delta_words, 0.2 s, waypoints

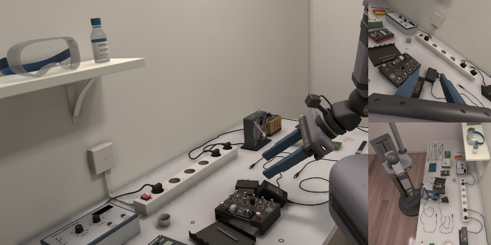R 182 376 830, -73 61 30, 19 -24 95, 65. Camera 1161, -3 28 96, 99 10 0

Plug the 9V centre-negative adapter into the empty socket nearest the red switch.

R left 1 down 10 near 18 tipnear 8 cw 3 tipleft 6
